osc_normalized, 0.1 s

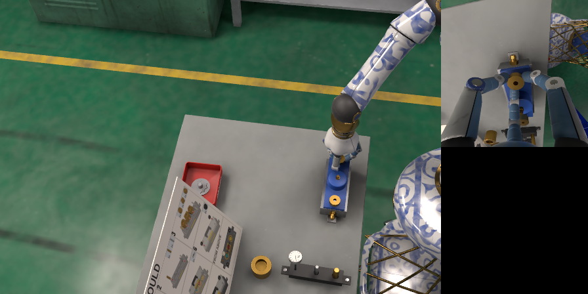R 381 -81 74, 0 0 -100, -77 63 0, 23, tips 0 -18 147, 19 11 146, -15 8 146. Base. Camera 417 793 1558, 17 -50 -85, -98 -19 -9

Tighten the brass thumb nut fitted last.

[-0.001, -0.003, 0.002, -0.006, 0.004, -0.318, 0.88, 0.000, 0.000, 0.000, 0.000, 0.000, 0.000, 0.000, 0.000, 0.000, 0.000, 0.000, 0.000]
